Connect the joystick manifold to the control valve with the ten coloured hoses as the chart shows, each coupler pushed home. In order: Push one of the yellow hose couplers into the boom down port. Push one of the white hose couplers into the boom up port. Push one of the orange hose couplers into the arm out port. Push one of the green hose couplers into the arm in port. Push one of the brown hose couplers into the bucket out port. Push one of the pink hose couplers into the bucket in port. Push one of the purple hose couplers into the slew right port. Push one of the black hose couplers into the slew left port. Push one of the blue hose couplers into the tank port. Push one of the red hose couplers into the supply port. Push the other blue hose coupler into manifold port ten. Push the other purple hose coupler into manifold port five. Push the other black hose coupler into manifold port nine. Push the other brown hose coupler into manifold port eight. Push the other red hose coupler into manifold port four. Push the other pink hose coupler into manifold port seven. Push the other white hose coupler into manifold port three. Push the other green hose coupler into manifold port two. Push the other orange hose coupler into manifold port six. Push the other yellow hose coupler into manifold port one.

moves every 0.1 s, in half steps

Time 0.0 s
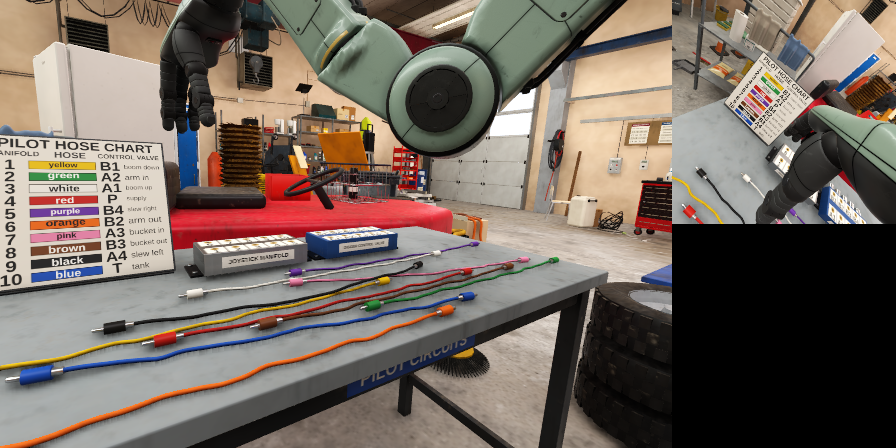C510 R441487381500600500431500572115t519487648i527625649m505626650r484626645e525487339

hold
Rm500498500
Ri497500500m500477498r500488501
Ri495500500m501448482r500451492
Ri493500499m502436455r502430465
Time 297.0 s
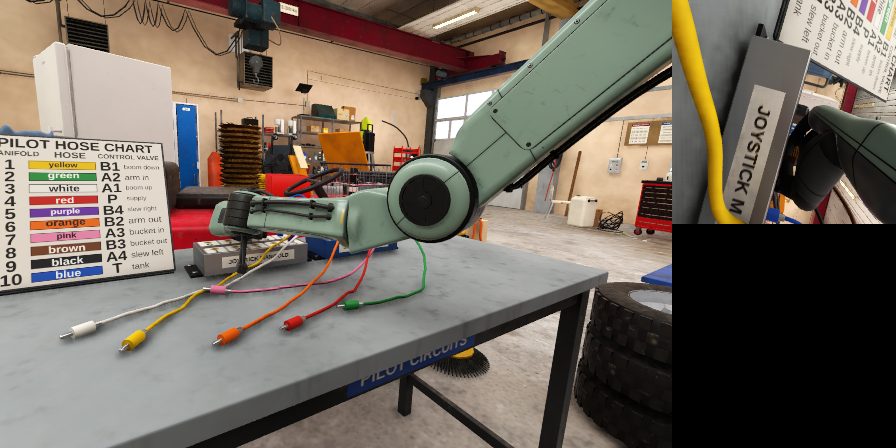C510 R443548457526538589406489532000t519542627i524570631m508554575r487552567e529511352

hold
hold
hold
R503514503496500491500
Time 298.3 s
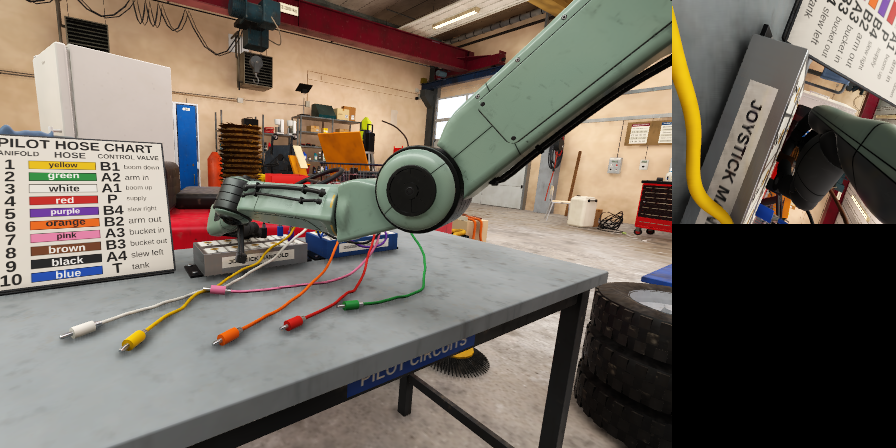C510 R443547457531538587405505532000t522542628i525570631m508554575r487552567e526508353

Rt499500500i499500500
Rt499499500i499500500
Rt499499500i499501500
Rt500499500
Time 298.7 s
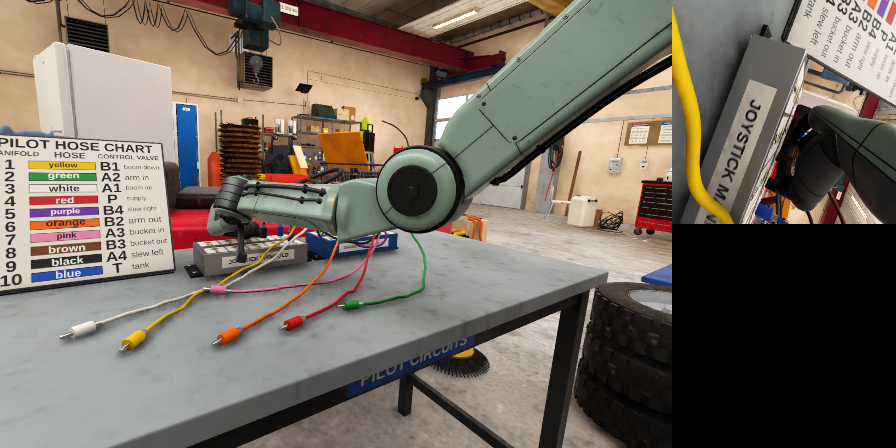C510 R443547457531538587405505532003t522541628i525571631m508554575r487552567e526508353

Rt499497500i499503499
Rt500493500i499507499m500499504r500499504
Rt500492501i499508499m500499507r500499506
Rt500496501i499504500m500501508r500499506
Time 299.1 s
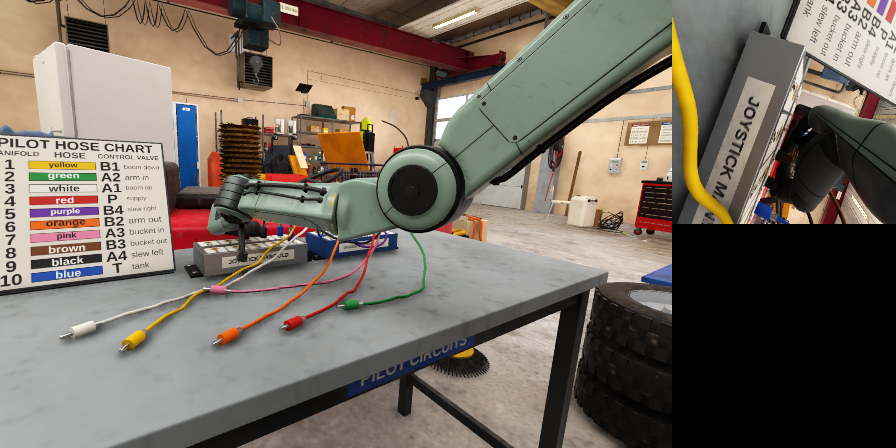C510 R443547457531538587405505532012t522535628i523578630m508553579r487551571e526508353

Rt501500501m500500507r500499506
Ri500499500m500500507r500499506
Ri500499500m500499505r500498505
Rt500501500r500499503
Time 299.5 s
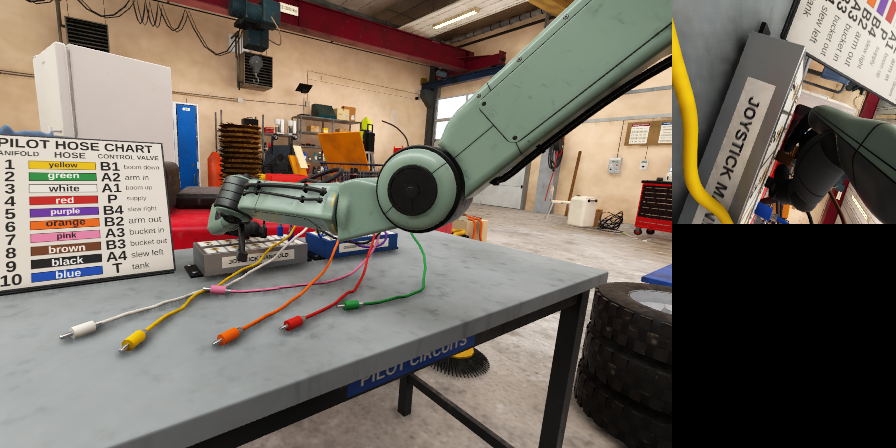C510 R443547457531538587405505532012t522534629i523578630m508553588r487549578e526508353

hold
Rm500500501r500500501
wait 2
R498494494
R496488484
R494478470499502503500
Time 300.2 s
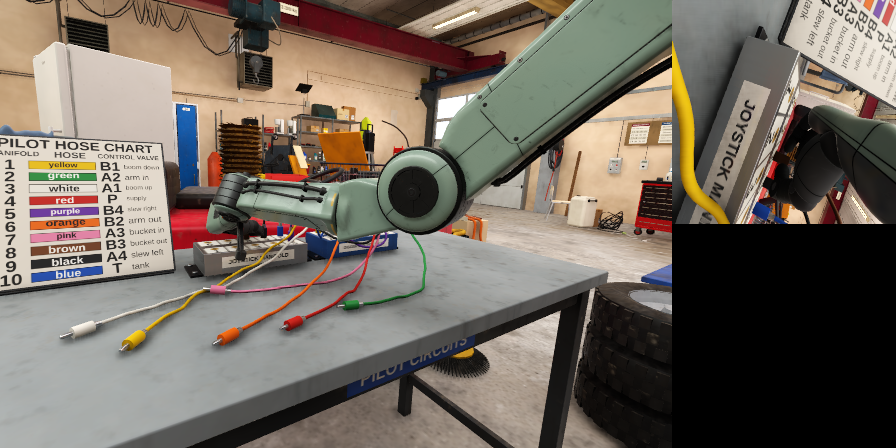C510 R442545455531538587405504532011t522535629i523578630m508552589r487548580e526509352

R497470456495502504500
R508468442487506510500
R521476432478510516500
R534486427473514522500
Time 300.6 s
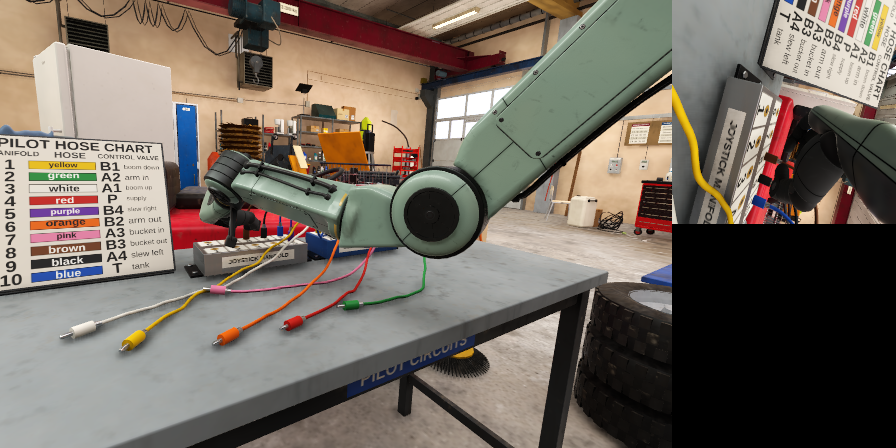C510 R444540443531549581406500535011t522535629i523578630m508552589r487548580e530515346

R549498425466518527500
R558506421460518530500
R564510415458520533500
R568512413454522535500
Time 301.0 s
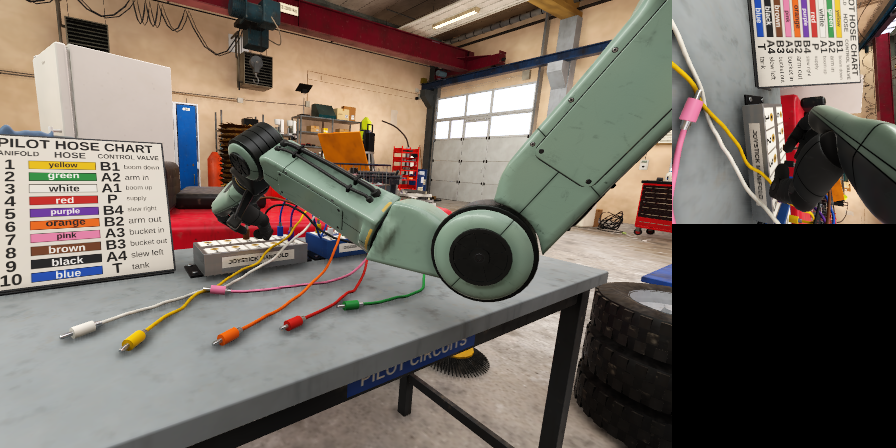C510 R456541424525576560413490548011t522535629i523578630m508552589r487548580e542524339

R570514410450522536500
R574514408450524536500
R574516408450524536500
R574518408448522537500
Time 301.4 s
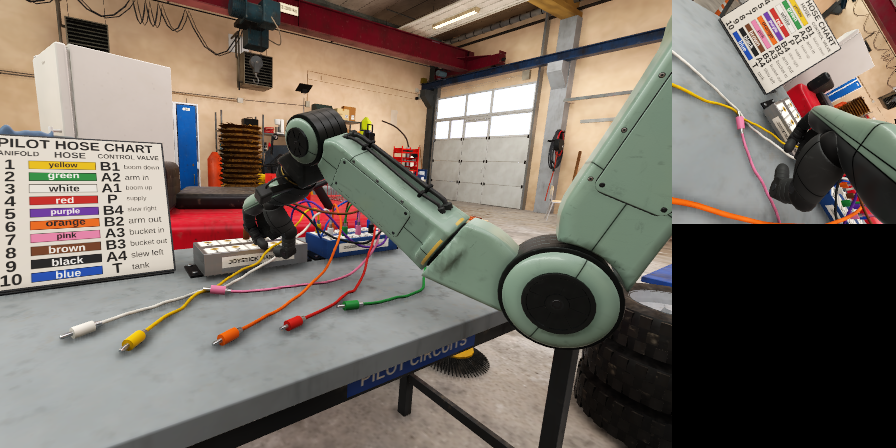C510 R471545402505597525426487565011t522535629i523578630m508552589r487548580e559532332

R576518407450522536500
R575518410450522536500
R569520417453520533500
R558518428460518528500
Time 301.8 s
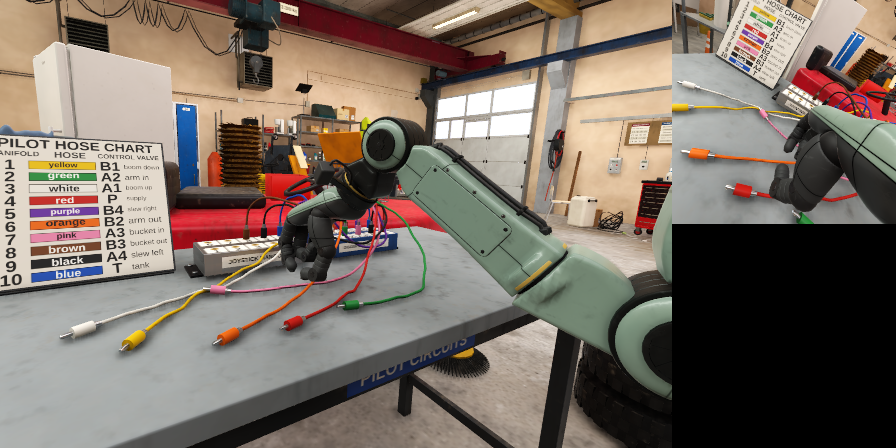C510 R486549380479597491439494579011t522535629i523578630m508552589r487548580e580537320

R541514448472514521500
R525508468481508512500
R512504486
hold
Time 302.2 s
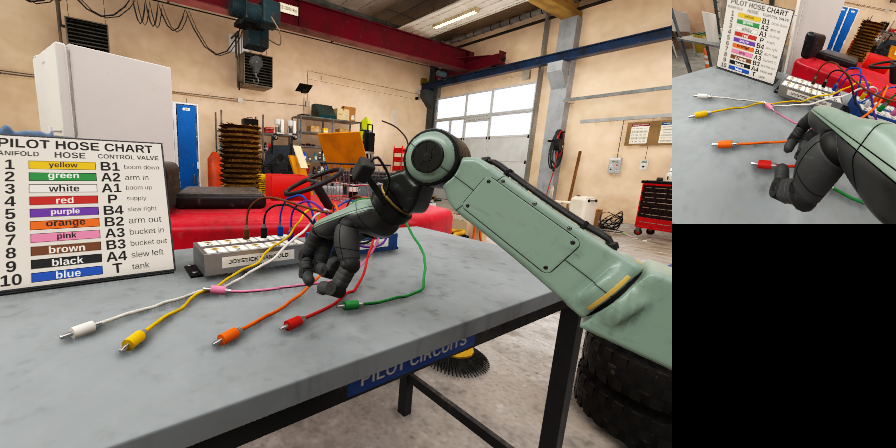C510 R492550371467592479445500584011t522535629i523578630m508552589r487548580e590537312

hold
R500500500500500500500
R500500500
hold
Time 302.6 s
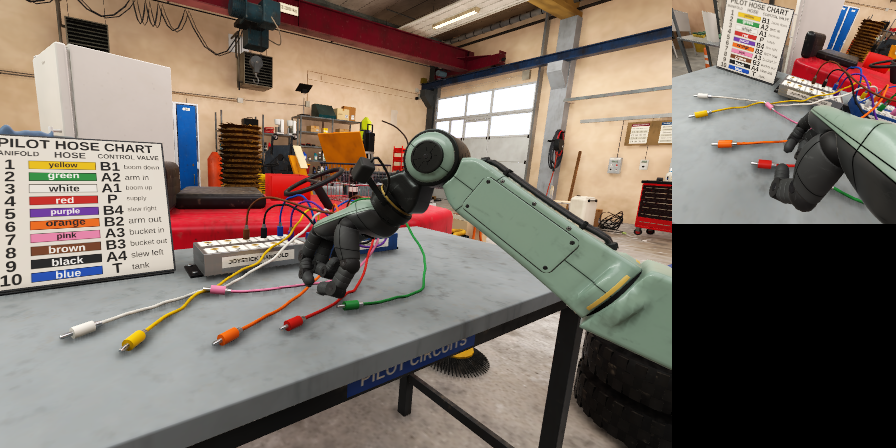C510 R492550372467592479445500584011t522535629i523578630m508552589r487548580e590537312

R498504501500498500500
R491510499500490500500
R483518496500480500500
R474530494500468500500
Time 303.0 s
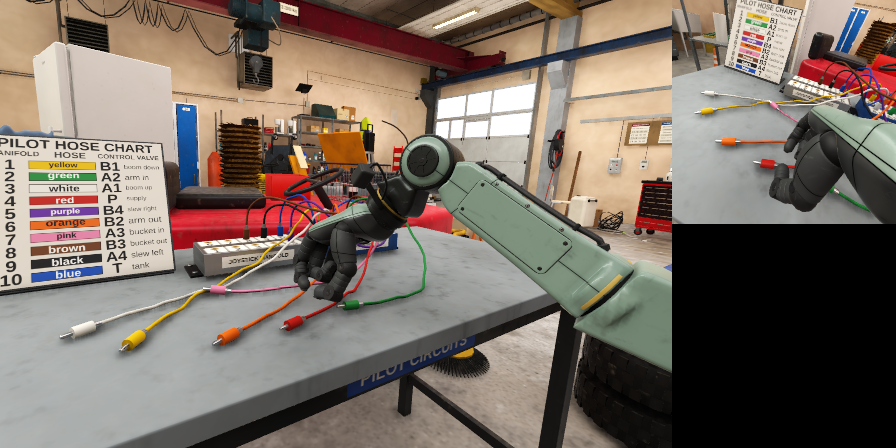C510 R490553371469592476439500579011t522535629i523578630m508552589r487548580e589537313

R469538494500464500500
R472538496498470501500
R483536496498478501500
R493530499
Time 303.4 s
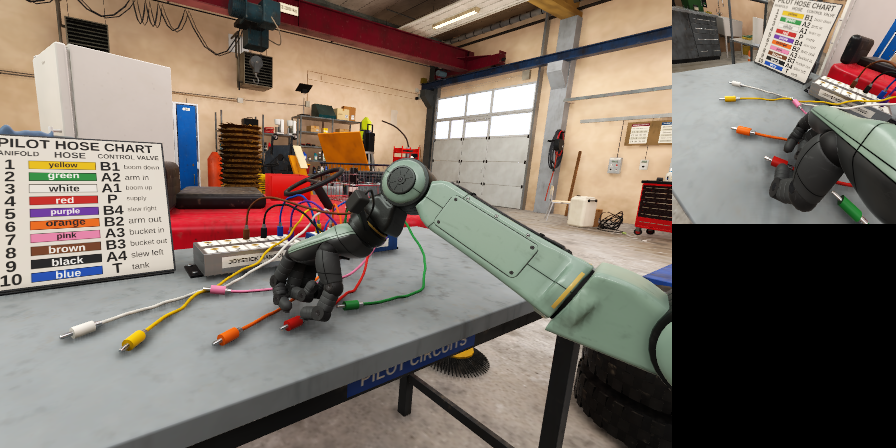C510 R484561370476592469422501563011t522535629i523578630m508552589r487548580e585537317

R499524498501498502500
R501516497
R500510500
hold
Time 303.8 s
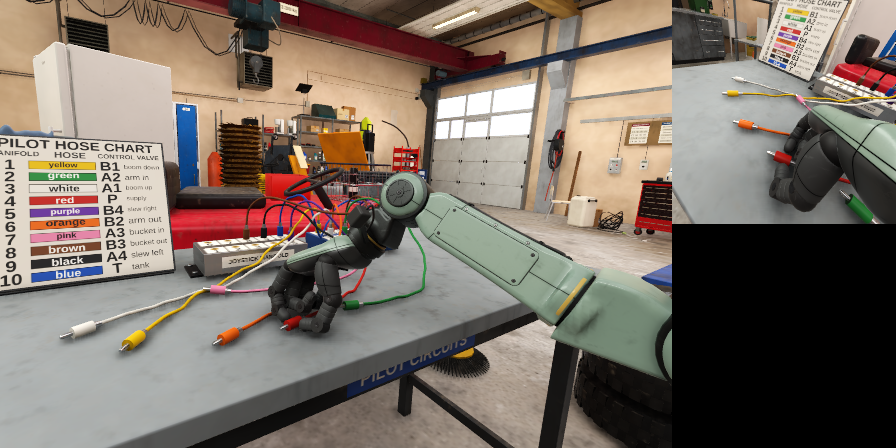C510 R484565369475592469421500562011t523535628i523578630m508552589r487548580e585537316

hold
Rt499501500i500498500
Rt499504500i500495500
hold
Ri500495500
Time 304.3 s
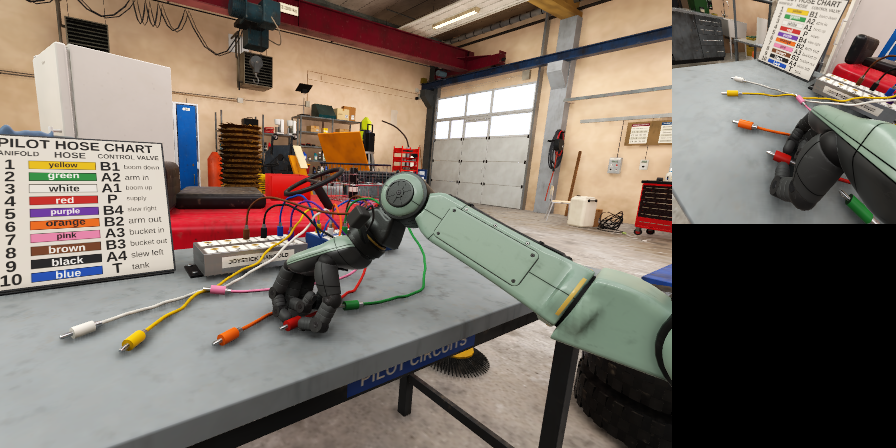C510 R484565369475592469421500562006t523538628i524574630m508552589r487548580e585537316

Ri501495500
Rt500502500i501495500
Rt499498500i500499500
Rt500507497i501493496m500500498r500500498
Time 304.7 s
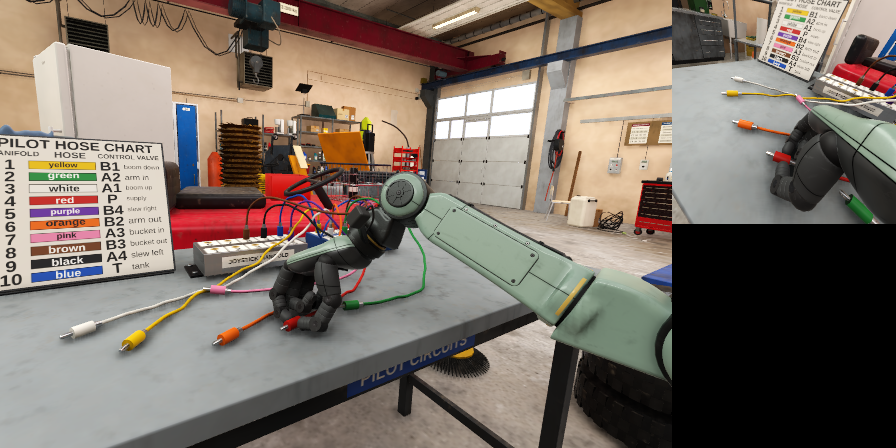C510 R484565370475592469421500562004t523538628i524570631m508552589r487548580e585538316

Rt502515493i503486491m500500496r500500496
Rt502520490i504482489
Rm500500496r500500496
Rt503520490i503482490m500500496r500500497
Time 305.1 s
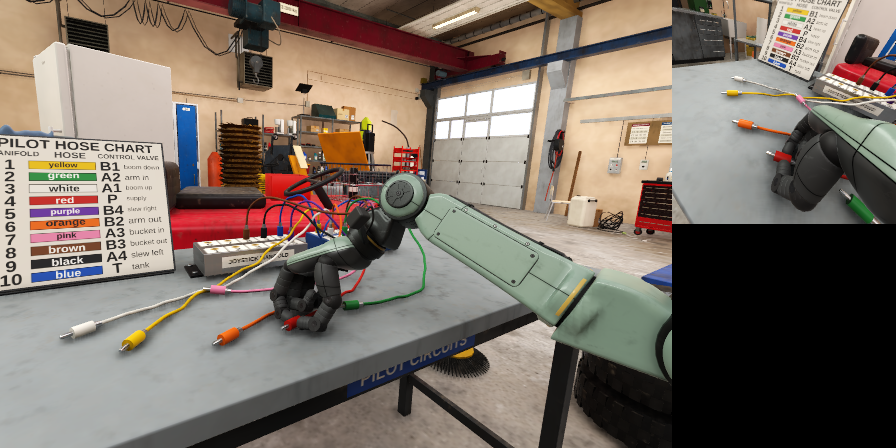C510 R484565369475592469421500562001t523541627i525568629m508553584r487549575e586538316

Rm500500496r500500497
Rt503520490m500500496r500501497
Rm500500496r500501497
hold
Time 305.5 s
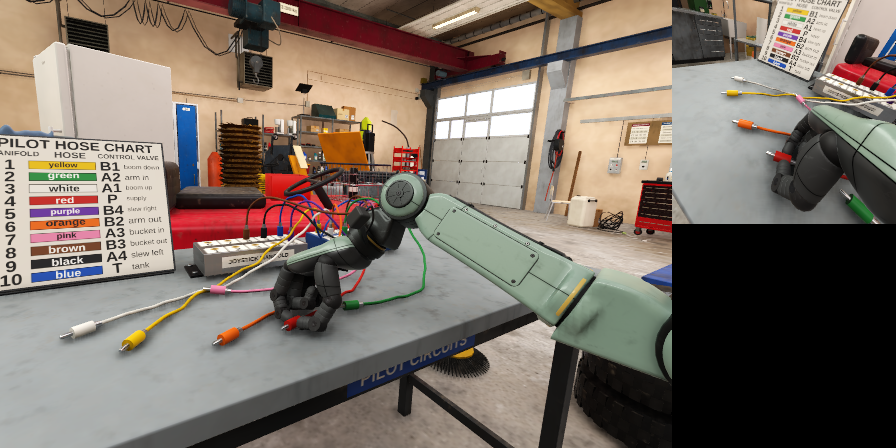C510 R484565369475592469421500562001t523541627i525568629m508553579r487550571e585538316

Rm500500497r500501497
hold
Rm500501498r500501498
Rr500501498
hold
R500500500
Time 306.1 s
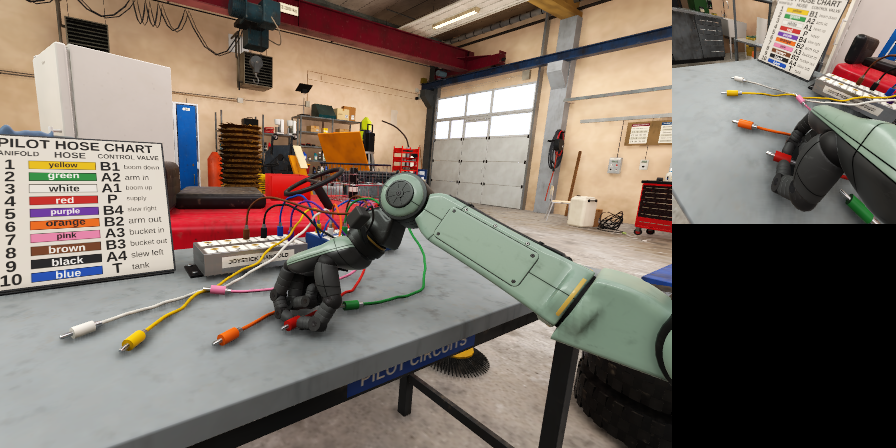C510 R484565369475592469421500562001t523541627i525568629m508554576r487551567e586538316

R500492500
R499482503502500499500t502518491i503484491m500501499r500501500
R494466511507500497500t502514494i502487494m500501498r500501499
R489454524516498491500t502509496i502491496m500501498
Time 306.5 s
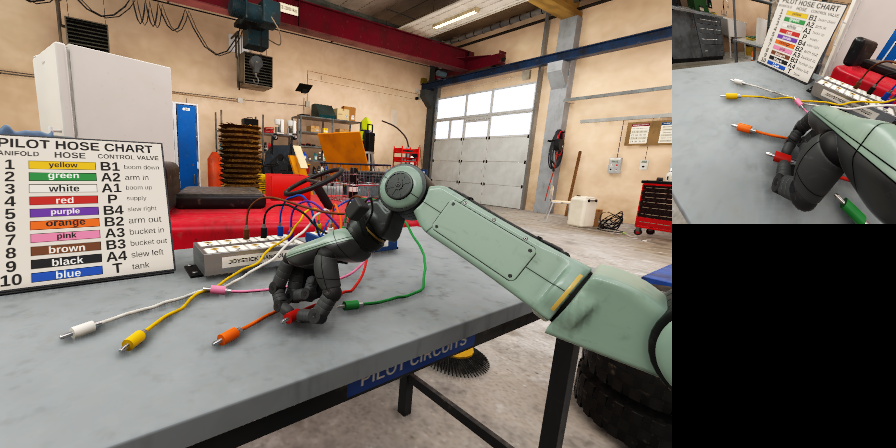C510 R483561371476593471421499562002t522541628i525568630m508554575r487552567e584537317

R479450543526496485500t502510496m500500499
R468448563538494477500t502513494i502488494
R462450581549494473500t502515493i502486492m500499501r500500501
R457454590557494470500t503517491i503484491
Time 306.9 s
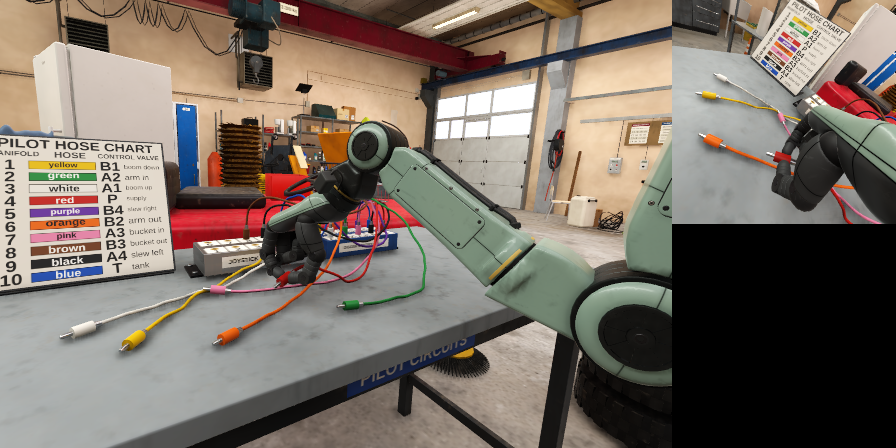C510 R478550385493600498419495558002t522540628i524568630m508554574r487552566e570535327

R456458592558494467500t504519490i504482490m500500501
R457460594560492466500t504521489i504481489
R457460594560492468500
R459462593561492470500
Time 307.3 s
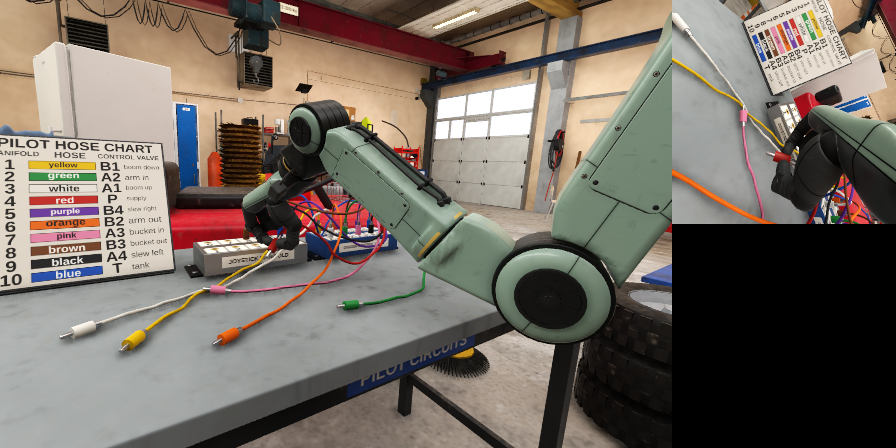C510 R469540408516590541414492551001t523541628i525568630m508554575r487552567e554530335

R460464595561492470500
R462468594558492469500
R465476593557492470500
R473488590550492475500
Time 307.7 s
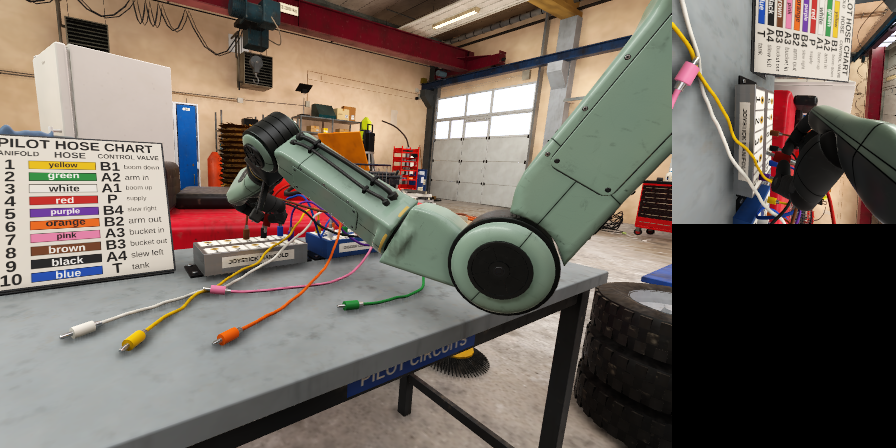C510 R462532431531558575410493543001t523541628i525568630m508554575r487552567e544525339

R485508582538494482500
R497528571526496489500
R507540552513496495500
R510542535506496498500
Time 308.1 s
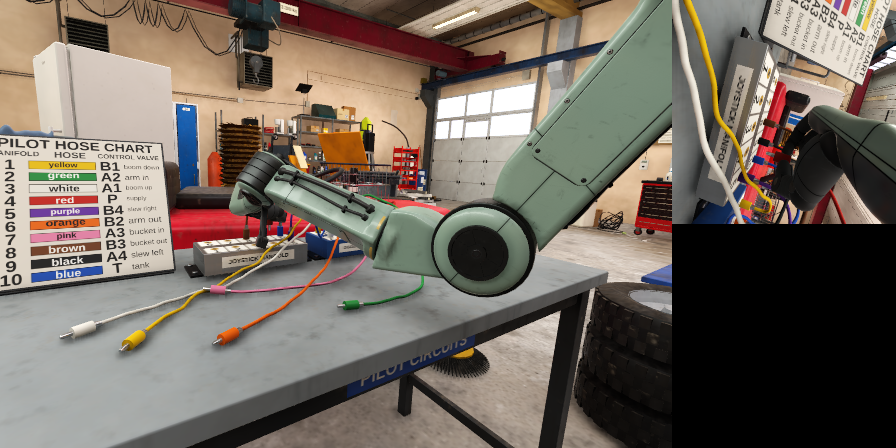C510 R460535447535539585408495540001t523541628i525568630m508554575r487552567e541523343

R510534519
R507522510i504482489
Rt503516492i503486492m500500499r500500499
Rt502512494i502490494m500501498
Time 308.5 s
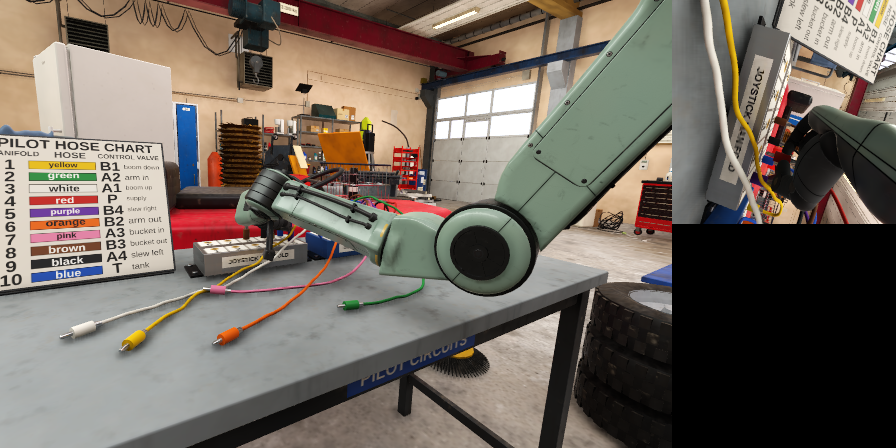C510 R461540450534538586408494539002t523541628i525568630m508554575r487552567e543523344

Rt502509496i501492496m500500499
hold
Rm500499501
hold
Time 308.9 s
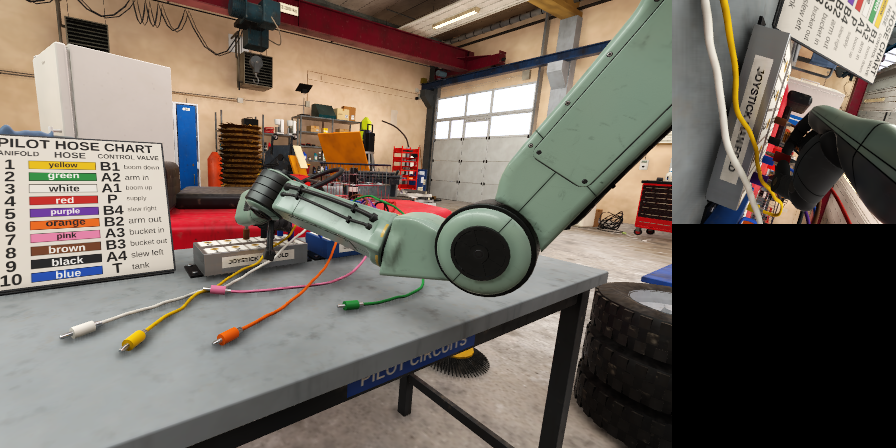C510 R461540450534538586408494539002t523540628i525569630m508554574r487552566e543523344

hold
hold
R502504499493500503500
R502510499486500504500
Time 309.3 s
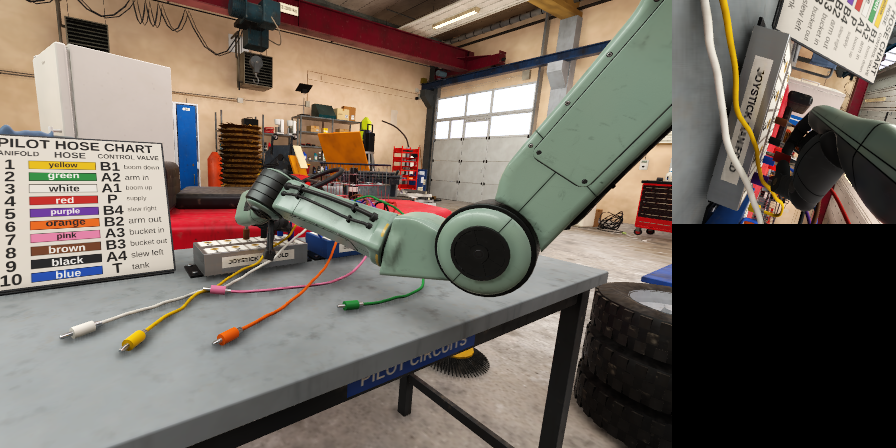C510 R462540450533540585408494539002t523540628i525569630m508554575r487552566e543523344

R500514500488500503500
R500516500490500502500
R500514500
R500510500
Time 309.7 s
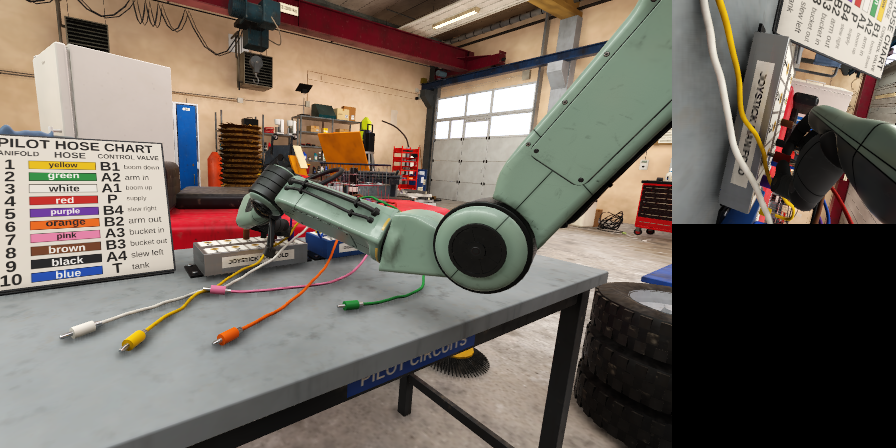C510 R462544450533546582408496539002t523540628i524569630m508554575r487552566e543523345

R499508498t502510495i502491495m500500501r500500501
Rt502512494i502488494
Rt503514493i503486492
Rt503517492i503485491
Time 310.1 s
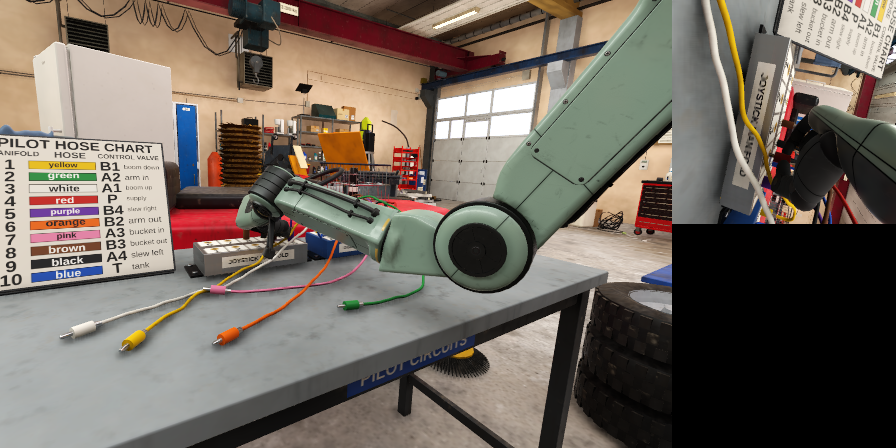C510 R461544450533546582408496539002t523541628i525569630m508554576r487552567e542523345

Rt503518491i503483490
Rt503520489i501480487
R504510498501500502500t503521488
R504514498502498506500t504523488i503478487
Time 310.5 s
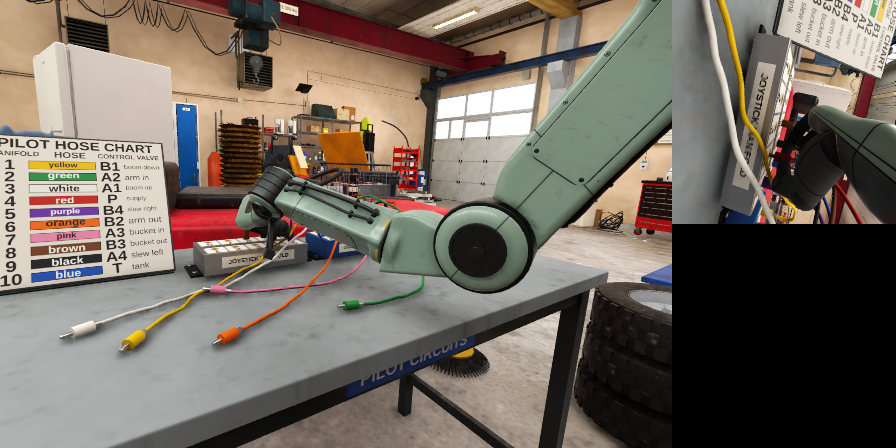C510 R461544450532546582408494539001t522541628i525569630m508554576r487552567e543523345

R504520500503498507500
R503520501504500509500
R504522500504500509500
R503524501503500507500
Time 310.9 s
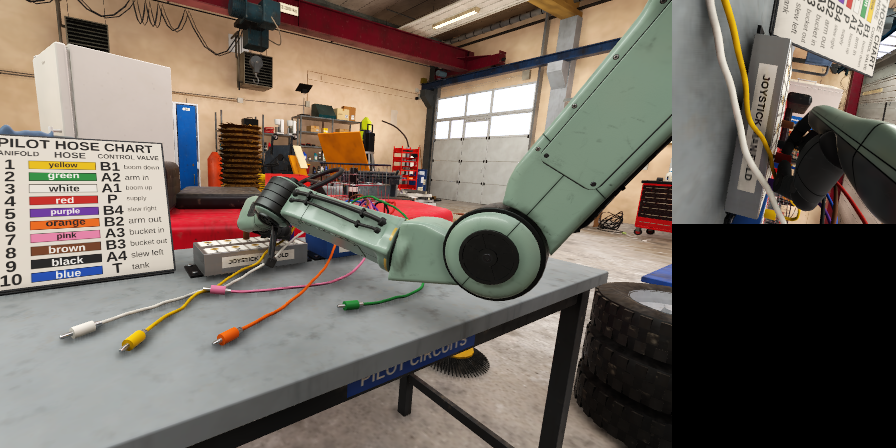C510 R462545449528546584408487538001t521541628i525569630m508554576r487552567e545524343

R503526503500502506500t505523487i505477486
R503528503500500504500
R505530502501500502500
R505526502
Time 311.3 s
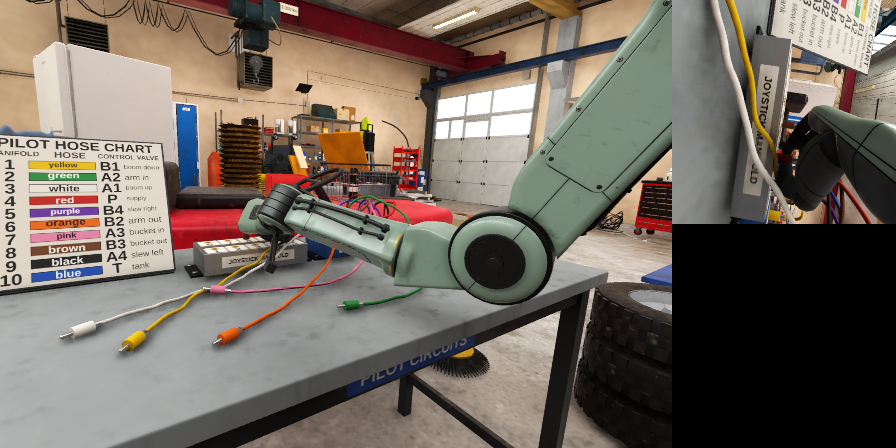C510 R462547449526546585409482538001t519541628i524569630m508554576r487552567e546525343

R505526502
hold
hold
R505524502
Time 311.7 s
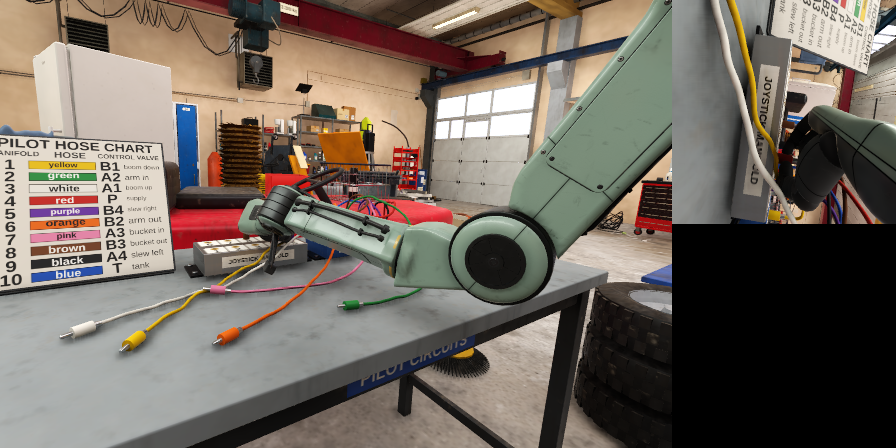C510 R461547449526546585409481538001t519542628i524569630m508554576r487552567e546525343

R503516503496500491500
R502508504494500485500
R502500504495502483500
R502494504495500483500
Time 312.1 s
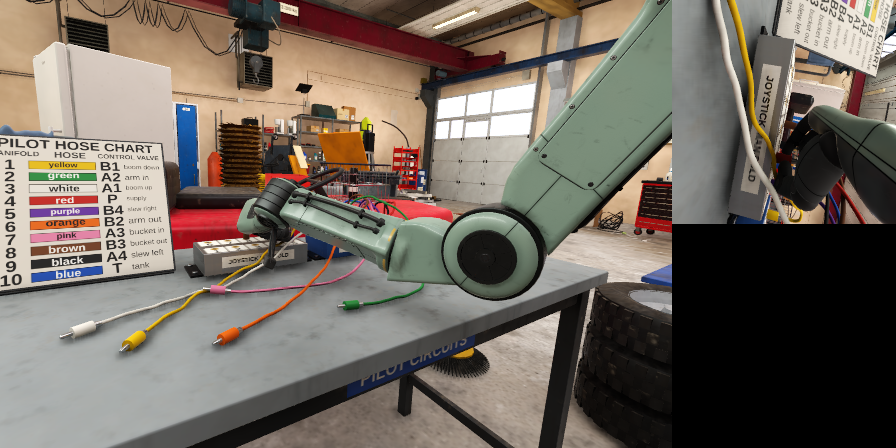C510 R461547449530547583408490539001t520541628i524568630m508554576r487552567e544524344

R501492502495500489500
R503494501
hold
hold
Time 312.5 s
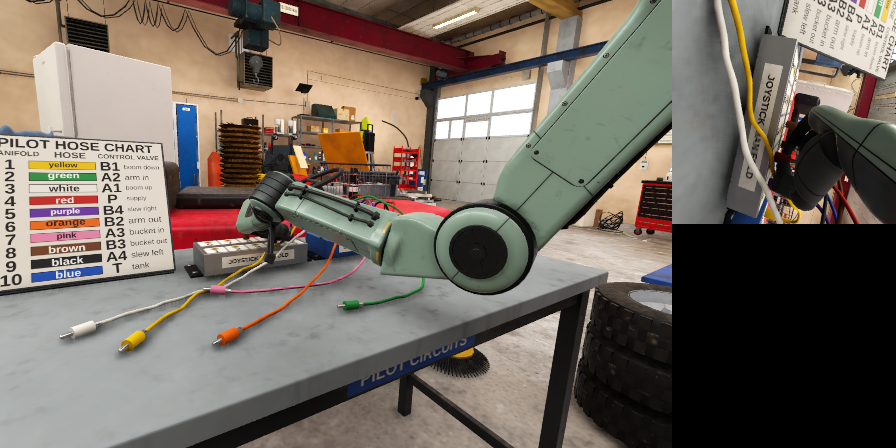C510 R461546450532547582408496539001t522541628i524568630m508554576r487552567e543523345

Rt503521489i504480488m500500501r500499501
Rt502511494i502491494m500499506r500498505
Rt501499500i500504499m500499510r500497509
Rt500494501i499509500m500501509r500500508
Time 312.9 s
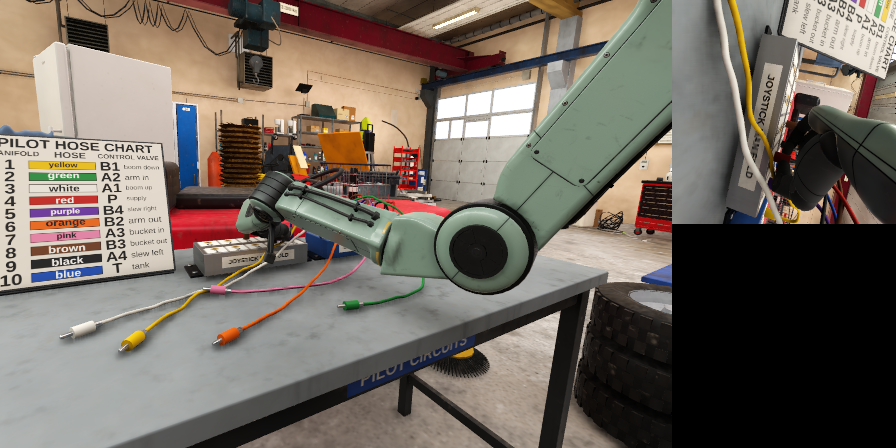C510 R462546450533547582408496539002t523541628i525570630m508553581r487550572e543523345

Rt499493501i498510500m500500507r500499507
Rt499494501i498508501m500499505r500499505
Rt500498500i500502501
Ri500499500
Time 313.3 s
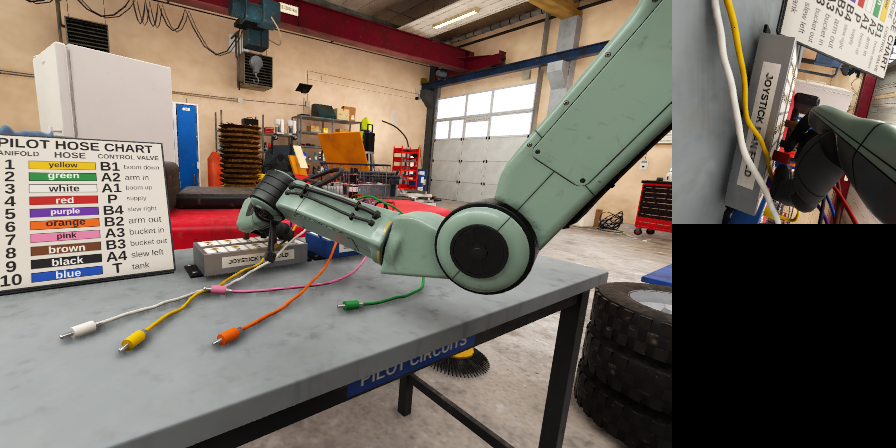C510 R462546450533547582408496539013t522534629i523579631m508552590r487548580e543523345

hold
Rt500501500
hold
hold
hold
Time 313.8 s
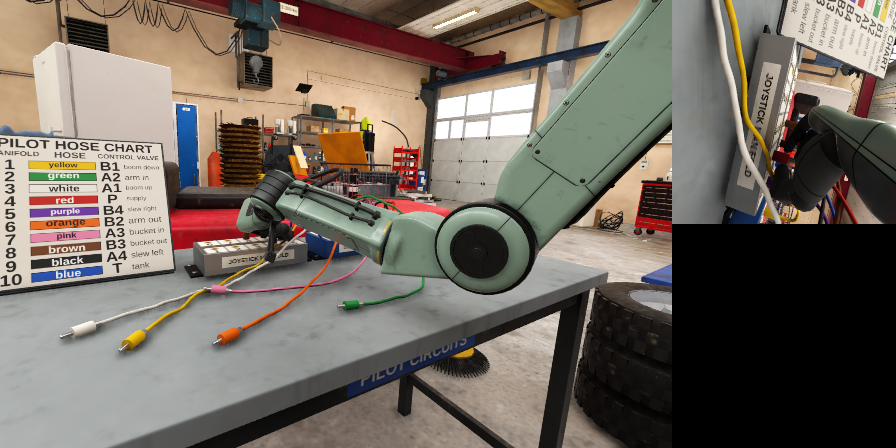C510 R462546450532547582408496539011t522535629i523578630m508552590r487548580e543523345

hold
R498496494
R495490487
R490478476
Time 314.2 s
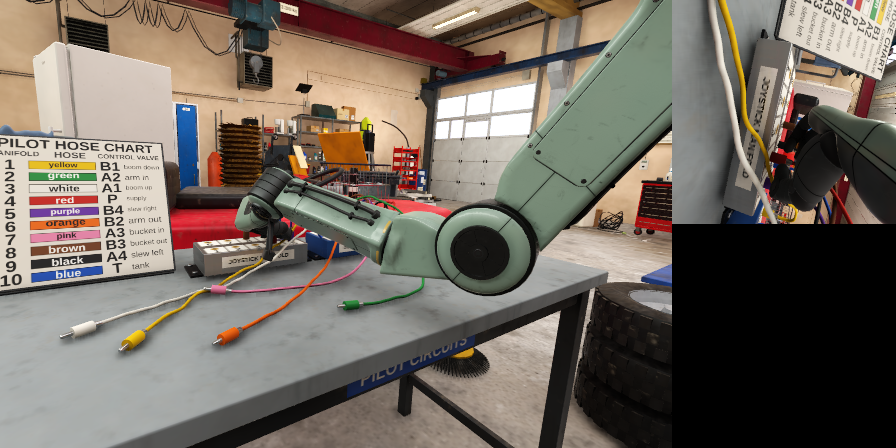C510 R461544448532547582408496539011t522535629i523578630m508552590r487549580e543523344

R487468464497502503500
R487464453490508513500
R488466446481514521500
R492474445472522531500
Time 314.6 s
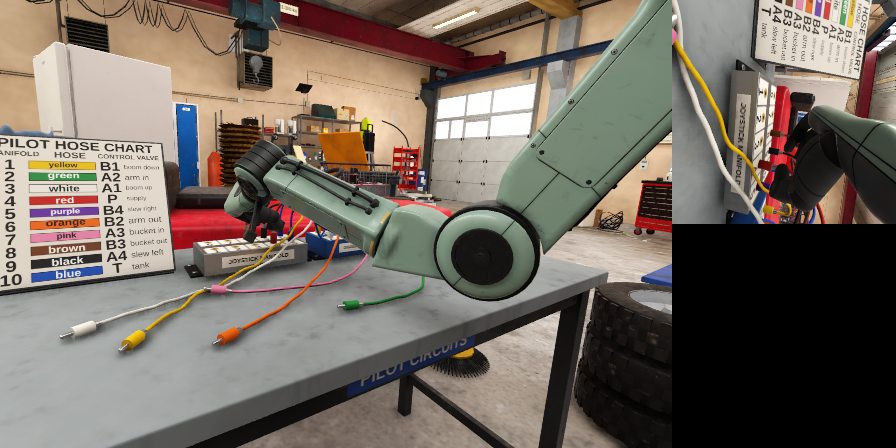C510 R458537437531559574412489546011t522535629i523578630m508552590r487549580e541523341

R495484446466526538500
R497494447461528542500
R500502448460530545500
R500506448460532545500
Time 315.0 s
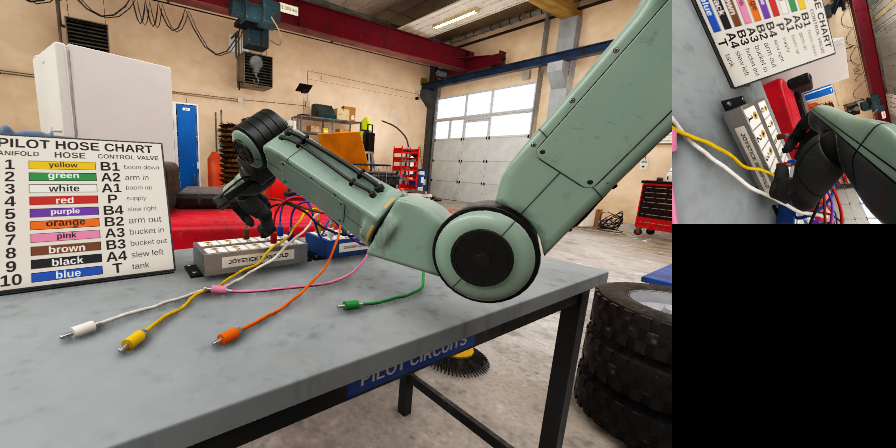C510 R457537423520586548430478568011t522535629i523578630m508552590r487549580e541523340

R500510448458532546500
R502514449458530546500
R503520451460530545500
R505528455460530545500
